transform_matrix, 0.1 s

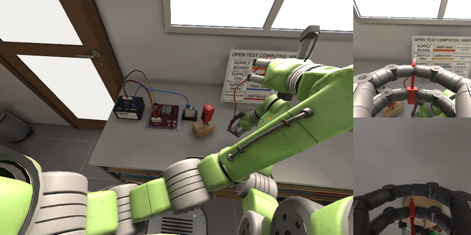R 521 -248 940, 13 36 -92, -92 40 3, 0, tips 18 -6 129, 18 4 129, -18 9 130, -18 -10 130. L 474 -213 1342, 88 0 -47, 0 -100 0, 0, tips 19 8 132, 18 -5 132, -18 -13 130, -18 13 130. Base. Camera 105 4 1593, 58 5 -81, 9 -100 0
right matrix: -0.379 -0.916 0.129 0.521 -0.843 0.400 0.361 -0.248 -0.383 0.028 -0.924 0.940; gripper: 0.000; thumb: 0.018 -0.006 0.129; index: 0.018 0.004 0.129; middle: -0.018 0.009 0.130; ring: -0.018 -0.010 0.130
left matrix: 0.472 -0.003 0.882 0.474 -0.003 -1.000 -0.002 -0.213 0.882 -0.002 -0.472 1.342; gripper: 0.000; thumb: 0.019 0.008 0.132; index: 0.018 -0.005 0.132; middle: -0.018 -0.013 0.130; ring: -0.018 0.013 0.130
base: 0.000 0.000 0.000

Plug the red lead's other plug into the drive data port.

right matrix: -0.344 -0.932 0.116 0.539 -0.865 0.363 0.348 -0.257 -0.366 0.020 -0.930 0.947; thumb: 0.018 0.011 0.116; index: 0.018 -0.022 0.107; middle: -0.018 -0.019 0.107; ring: -0.018 0.018 0.107
left thumb: 0.019 -0.013 0.114; index: 0.018 0.025 0.105; middle: -0.018 0.016 0.108; ring: -0.018 -0.016 0.109
